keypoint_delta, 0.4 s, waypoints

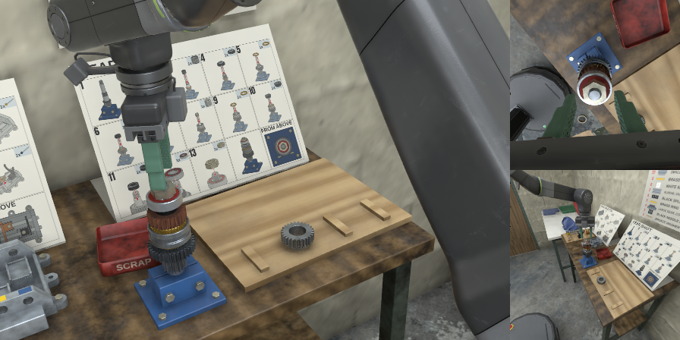R -150 391 696, 1 100 0, 2 0 100, 46. Camera 614, -3 50 87, 100 6 0

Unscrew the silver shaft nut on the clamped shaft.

R500522499501500501502500501
